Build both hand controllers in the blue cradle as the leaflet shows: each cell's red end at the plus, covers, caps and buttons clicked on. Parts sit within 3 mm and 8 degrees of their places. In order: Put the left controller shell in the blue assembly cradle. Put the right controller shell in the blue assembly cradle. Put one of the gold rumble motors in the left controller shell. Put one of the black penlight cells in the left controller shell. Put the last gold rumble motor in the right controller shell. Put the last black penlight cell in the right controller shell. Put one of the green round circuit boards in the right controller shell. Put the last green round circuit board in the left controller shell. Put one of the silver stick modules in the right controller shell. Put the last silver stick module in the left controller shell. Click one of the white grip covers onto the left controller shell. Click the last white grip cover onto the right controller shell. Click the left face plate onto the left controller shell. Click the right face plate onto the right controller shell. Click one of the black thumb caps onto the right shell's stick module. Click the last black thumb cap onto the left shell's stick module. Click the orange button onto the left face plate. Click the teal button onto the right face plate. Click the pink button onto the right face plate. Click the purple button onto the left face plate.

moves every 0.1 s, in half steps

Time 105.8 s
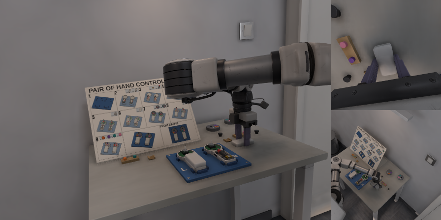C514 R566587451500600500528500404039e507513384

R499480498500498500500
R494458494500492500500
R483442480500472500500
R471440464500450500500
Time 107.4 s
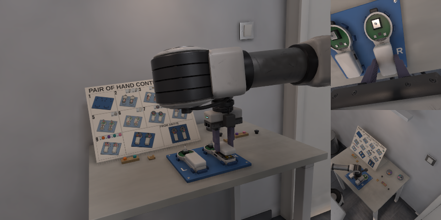C514 R539577418500600500595500530039e503507336

hold
hold
R500510500
R500522500
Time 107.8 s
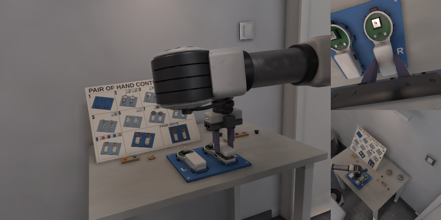C514 R539578418500600500595500530039e503507336

R500526500
R501522502
R500518500
R500524500
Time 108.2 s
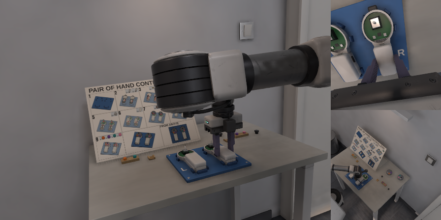C514 R540581418500600500596500530039e503509337

R500526500500498500500
hold
hold
R500512500498500501510e499512498
R500504500498500501505
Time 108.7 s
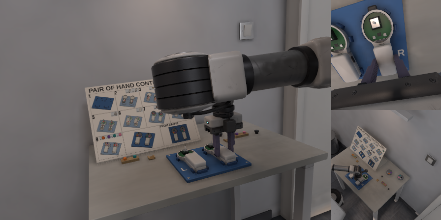C514 R540581418500600500596500530039e503509337

R500502500
hold
R500500500
hold
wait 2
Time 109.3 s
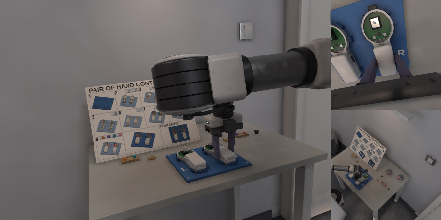C514 R540581418499600499595501530044e503510337

R500482500
R500464504500498500500
R503456521500494500500
R506462545500488500532
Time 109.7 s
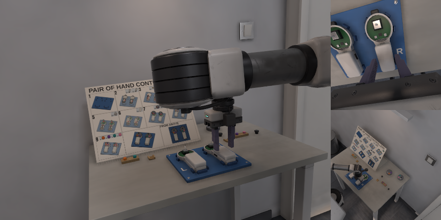C514 R540575420499600499595501532044e503507338

R508472579500480500500
R510482606500474500500
R513490623502470499500
R514496629502466499500
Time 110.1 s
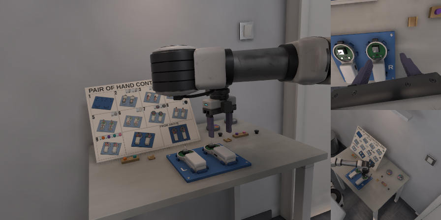C514 R541571440500600499588501547075e502505359

R515498633502466499500
R515500633500466500500e527510623
R515500633503466501500e537510620
R515502633503466501500e546508615
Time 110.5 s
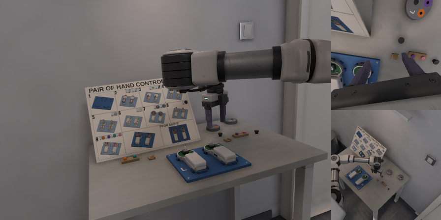C514 R544570467500600499574501567076e507507385

R512508633503466501500e555508611
R512518628502466499500e562516607
R510534610502470499500
R508548586501478502500
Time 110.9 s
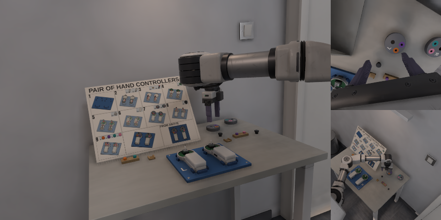C514 R547574493501600499556500583076e519509407

R503548552501486502500
R500540523
R497524507
hold
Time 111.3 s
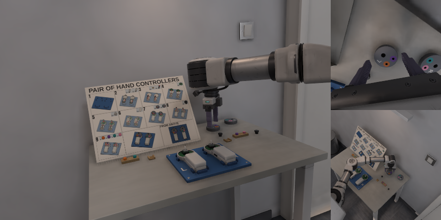C514 R548582500501600499551500586076e525513413

hold
hold
R497512499
R500524500
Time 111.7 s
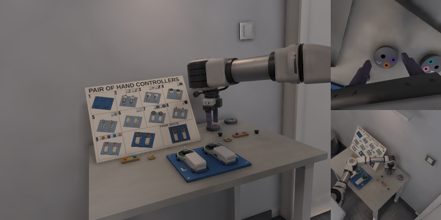C514 R547583500500600500551500586076e524514413

R500528500
R500520500
R500512500
hold
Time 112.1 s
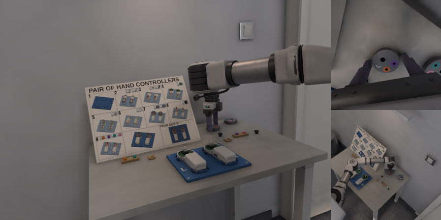C514 R548587500500600500551500586076e525516414

hold
R500500500500500500476
hold
hold
hold
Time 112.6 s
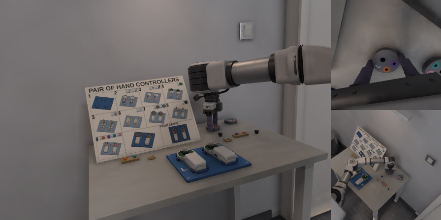C514 R548587500500600500551500586062e525516414

hold
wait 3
R499478498
R499454498
R500426496
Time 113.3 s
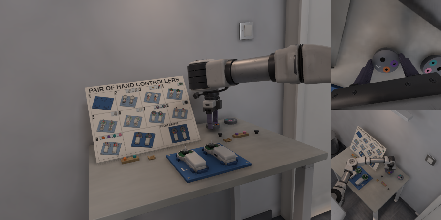C514 R547583500500600500551500586062e524514413

R502414492500504500500
R504424484500508500500
R505448474500512500500
R497476460500520500500
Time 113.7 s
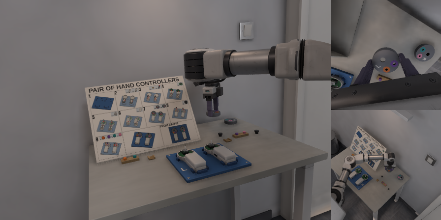C514 R548568497500600500555500583062e521506410

R483492445499528498500
R465498423499538498500
R450500404500546500500
R438500393498552501500
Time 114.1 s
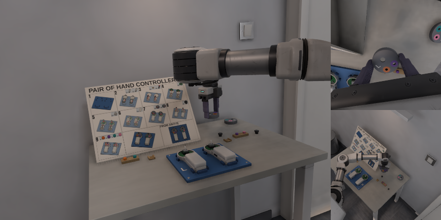C514 R542567482500600500575499566062e512505396

R432500387498556501500
R428500384497558499500e456508377
R427502385499558498500e465510376
R428502387498558501500
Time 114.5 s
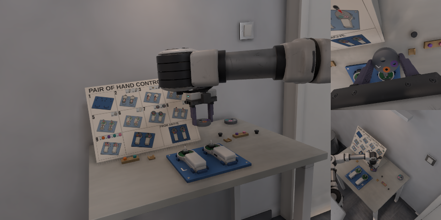C514 R528567458501600500595499531062e503506371

R428500387498558501500
R432500391498554501500
R439502402499548498500
R451508422499540498500
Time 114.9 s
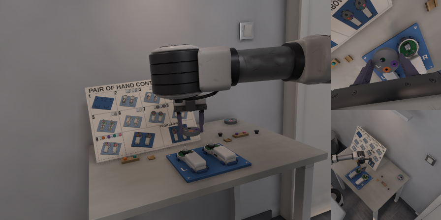C514 R514567436500600500600500493062e502505346

R463516443498530501500
R479524468498518501500
R490530487
R498522497
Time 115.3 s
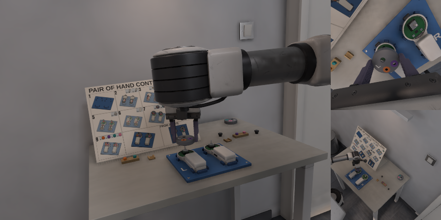C514 R509571428500600499598499479062e503507338

hold
R500500500
hold
R500502500
